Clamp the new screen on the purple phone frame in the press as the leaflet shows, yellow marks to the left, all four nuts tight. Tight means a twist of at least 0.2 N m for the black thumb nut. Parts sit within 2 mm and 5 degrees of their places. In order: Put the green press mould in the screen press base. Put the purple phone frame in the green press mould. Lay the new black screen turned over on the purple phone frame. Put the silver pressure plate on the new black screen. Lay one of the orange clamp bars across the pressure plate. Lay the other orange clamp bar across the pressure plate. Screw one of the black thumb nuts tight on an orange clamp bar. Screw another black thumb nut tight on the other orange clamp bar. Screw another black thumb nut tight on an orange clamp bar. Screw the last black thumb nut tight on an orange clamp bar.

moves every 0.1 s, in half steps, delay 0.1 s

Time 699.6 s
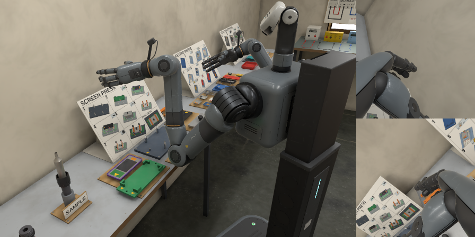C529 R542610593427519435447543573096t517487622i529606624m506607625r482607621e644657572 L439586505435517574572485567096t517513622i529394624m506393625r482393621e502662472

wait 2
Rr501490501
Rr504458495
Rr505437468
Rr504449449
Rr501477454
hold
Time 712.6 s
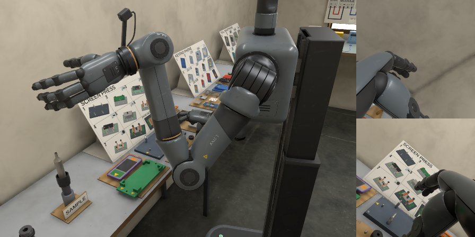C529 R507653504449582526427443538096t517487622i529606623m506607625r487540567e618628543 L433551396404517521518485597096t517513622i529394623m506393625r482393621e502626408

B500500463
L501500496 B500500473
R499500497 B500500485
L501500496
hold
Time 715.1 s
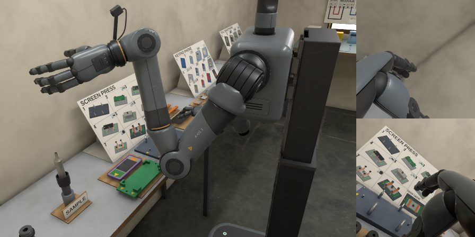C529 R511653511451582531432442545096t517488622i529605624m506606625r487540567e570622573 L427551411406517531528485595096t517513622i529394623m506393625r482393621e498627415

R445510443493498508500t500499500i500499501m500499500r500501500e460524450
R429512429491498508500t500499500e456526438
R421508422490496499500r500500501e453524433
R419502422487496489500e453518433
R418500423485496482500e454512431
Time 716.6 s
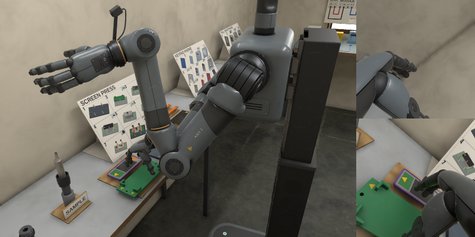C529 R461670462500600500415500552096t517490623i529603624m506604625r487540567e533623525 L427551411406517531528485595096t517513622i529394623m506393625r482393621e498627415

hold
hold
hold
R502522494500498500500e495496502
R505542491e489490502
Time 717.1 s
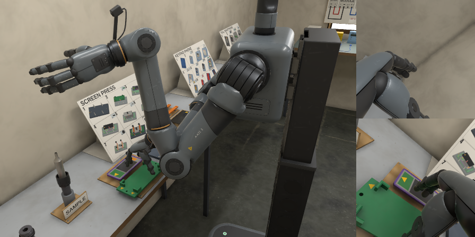C529 R461670462500600499415500552096t517490623i529603624m506604625r487540567e534623526 L427551411406517531528485595096t517513622i529394623m506393625r482393621e498627415

R504546495e486488504
R501540498e486488504
R500524500e492492504
hold
hold
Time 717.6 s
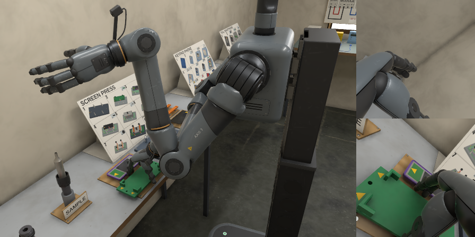C529 R462680461500600500414500551096t517490623i529603624m506603625r487540567e530620526 L427551411406517531528485595096t517513622i529394623m506393625r482393621e498627415

Rm500501500
Rt500506501i500495501m500497500
Rt500508501i499493501m500495500
hold
Rt499500500i500496500m500495500
Rt500499500i500501500m500495500
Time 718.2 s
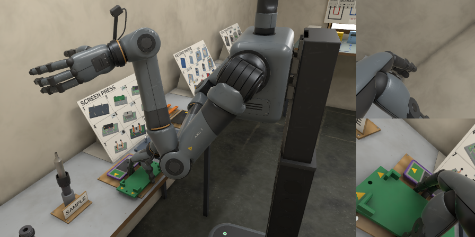C529 R462680461500600499414500551086t517495624i528598625m506599625r487540567e530620526 L427551411406517531528485595096t517513622i529394623m506393625r482393621e498627415

Ri500502500m500495500
Rt500505501i500498500m500499500
Rt500516502i499492501m500494500r500500498
Rt501527502i499487501m500489500r500500497
Rt501529501i499487501m500486499r500500497
R499496502i499486501r500500497
R501474509r500500497e484484522
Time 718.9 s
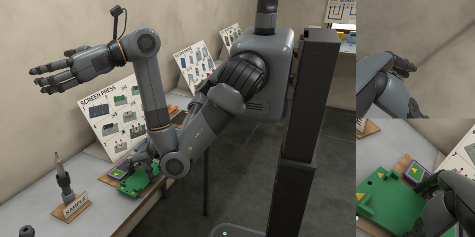C529 R462680461500600499414500551082t516497624i528596625m506596624r487540564e530620526 L427551411406517531528485595096t517513622i529394623m506393625r482393621e498627415

R504450525r500500497e479476543
R512448559r500500497e497486571
R520456591e516496594
R523466607t502528501r500501497e533502600
R523470613500498500500e547502598
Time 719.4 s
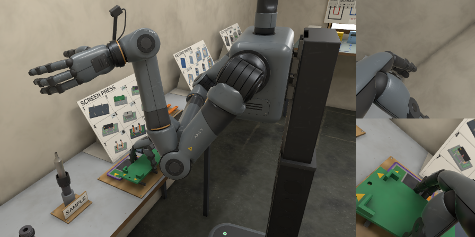C529 R465670473500600499414500551082t516497624i528595625m506596624r487540560e530617541 L427551411406517531528485595096t517513622i529394623m506393625r482393621e498627415

R524482614e553496598
R524490614r500501499e554488595
R523496613e557480587
R523498613e563472583
R524498610e563468574
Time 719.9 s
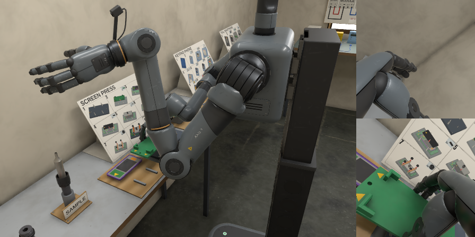C529 R472666507500600499414500550082t516497624i528595625m506596624r487542557e548614572 L427551411406517531528485595096t517513622i529394623m506393625r482393621e498627415

R523500601e562466566
R516506575e548474546
R511510548e530484525
R506508525
R501502509
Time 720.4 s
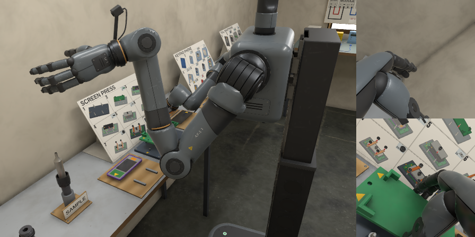C529 R476667527500600499414500550082t516497624i528595625m506596624r487542557e559608582 L427551411406517531528485595096t517513622i529394623m506393625r482393621e498627415

R499500502
hold
hold
R503516499
R503536499
R503544499
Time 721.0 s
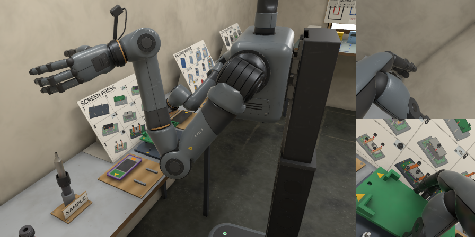C529 R476669529500600499414500551082t516497624i528595625m506596624r487542557e560608583 L427551411406517531528485595096t517513622i529394623m506393625r482393621e498627415

R500542500t503528501r500501499
R500532500
R502522501
R502512501
hold
